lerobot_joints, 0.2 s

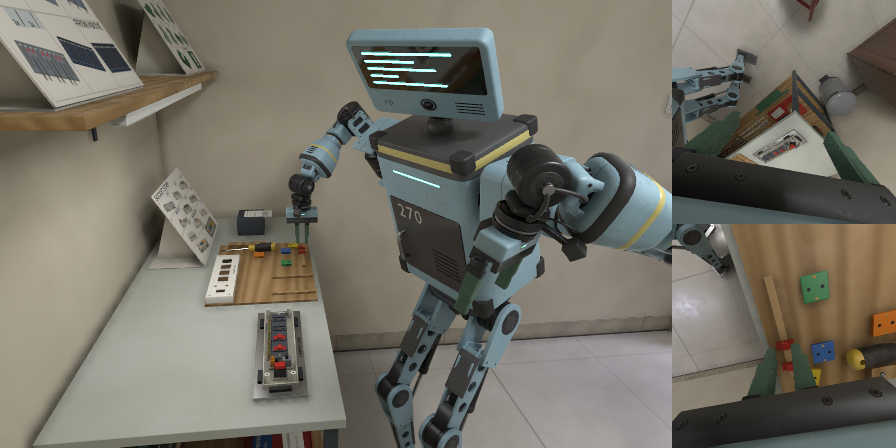R joints 70 116 -95 124 -100 47 -54, 174 -550 74, 0 0 -100, 91 -41 0, 20. L joints 10 93 34 119 116 -99 -44, 340 401 363, 5 -25 -97, 98 18 0, 110. Torso joints 463. Base. Camera 881 819 715, -49 -79 -35, -85 52 2
{"right_j1.pos": 70.1, "right_j2.pos": 115.8, "right_j3.pos": -94.9, "right_j4.pos": 124.1, "right_j5.pos": -100.0, "right_j6.pos": 47.2, "right_j7.pos": -54.1, "right_grip.pos": 18, "left_j1.pos": 9.7, "left_j2.pos": 93.5, "left_j3.pos": 33.9, "left_j4.pos": 118.7, "left_j5.pos": 116.1, "left_j6.pos": -99.2, "left_j7.pos": -44.0, "left_grip.pos": 100, "t1.pos": 463.4, "forward.pos": 0.0, "left.pos": 0.0, "turn_left.pos": 0.0}

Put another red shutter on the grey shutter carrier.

{"right_j1.pos": 71.6, "right_j2.pos": 116.5, "right_j3.pos": -96.3, "right_j4.pos": 123.1, "right_j5.pos": -99.2, "right_j6.pos": 47.4, "right_j7.pos": -56.2, "right_grip.pos": 18, "left_j1.pos": 9.7, "left_j2.pos": 93.5, "left_j3.pos": 33.9, "left_j4.pos": 118.7, "left_j5.pos": 116.1, "left_j6.pos": -99.2, "left_j7.pos": -44.0, "left_grip.pos": 100, "t1.pos": 463.5, "forward.pos": 0.1, "left.pos": 0.1, "turn_left.pos": 0.0}
